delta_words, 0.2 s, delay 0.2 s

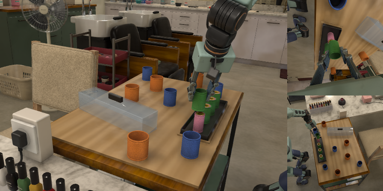R 186 303 779, -4 89 46, -100 -1 -7, 39. Base. Camera 443, 2 37 93, 100 -4 0

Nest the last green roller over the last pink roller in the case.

R right 9 down 9 away 2 cw 1 tipright 1 close 9
